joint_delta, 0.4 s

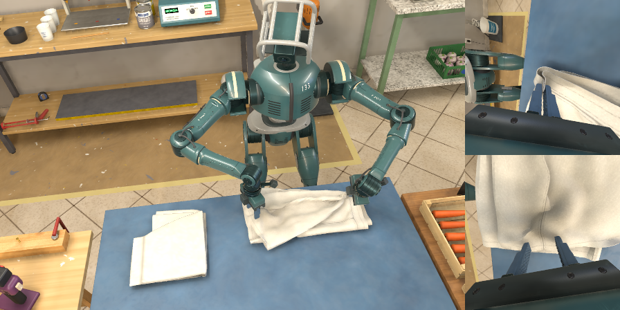R joints 80 47 -88 104 -98 86 125, 455 -202 36, 1 0 -100, 93 38 1, 49. L joints 92 32 -109 77 -62 97 130, 433 195 45, -53 0 -85, 85 -3 -53, 5. Torso joints 328. Base. Camera 1363 -295 1289, -70 2 -72, 10 99 -6

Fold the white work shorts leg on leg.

L493490501476501503486499 B500500500
